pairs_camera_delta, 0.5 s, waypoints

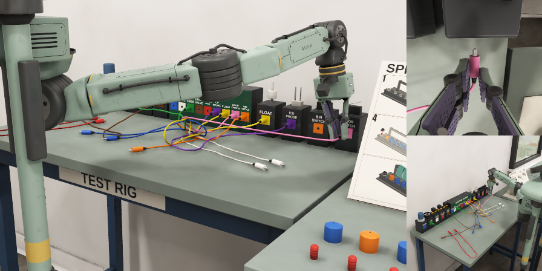R 345 -7 1302, 17 96 22, 81 -1 -59, 11. Base. Camera 394, 1 -96 -26

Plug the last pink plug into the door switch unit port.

position x=+13 y=-3 z=+17 rotation rx=-0.1 ry=+0.0 rz=-0.1 grip=-11 | base forward=+0 left=+0 turn_left=+0.0
